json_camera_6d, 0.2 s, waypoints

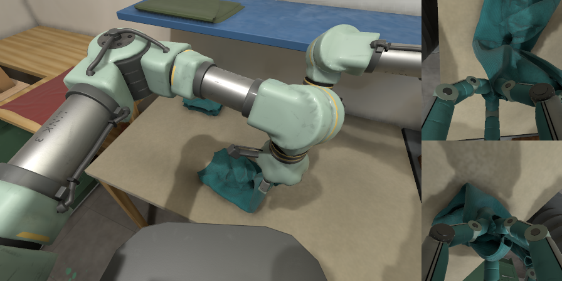R 209 13 528, -11 78 62, -28 57 -77, 6, tips 0 -12 144, 9 4 144, -10 5 145. L 144 91 459, 11 52 85, -31 -79 52, 3, tips 0 11 144, 8 -4 143, -7 -3 143. Base. Head 3 49. Camera 592, 0 -66 -75
{"right": {"position": [0.209, 0.013, 0.528], "rotation": [0.953, 0.259, -0.156, -0.282, 0.575, -0.768], "gripper": 0.006, "thumb": [0.000, -0.012, 0.144], "index": [0.009, 0.004, 0.144], "middle": [-0.010, 0.005, 0.145]}, "left": {"position": [0.144, 0.091, 0.459], "rotation": [-0.944, 0.321, -0.074, -0.310, -0.793, 0.524], "gripper": 0.003, "thumb": [0.000, 0.011, 0.144], "index": [0.008, -0.004, 0.143], "middle": [-0.007, -0.003, 0.143]}, "base": [0.000, 0.000, 0.000], "head": [0.050, 0.849]}

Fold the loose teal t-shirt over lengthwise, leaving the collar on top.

{"right": {"position": [0.238, 0.027, 0.516], "rotation": [0.943, 0.277, -0.186, -0.316, 0.561, -0.765], "gripper": 0.000, "thumb": [0.000, -0.004, 0.141], "index": [-0.002, -0.001, 0.138], "middle": [0.001, -0.001, 0.139]}, "left": {"position": [0.170, 0.103, 0.449], "rotation": [-0.953, 0.300, -0.047, -0.278, -0.799, 0.533], "gripper": 0.012, "thumb": [0.000, -0.007, 0.133], "index": [-0.015, 0.008, 0.125], "middle": [0.016, 0.009, 0.125]}, "base": [0.007, 0.010, 0.027], "head": [0.050, 0.849]}
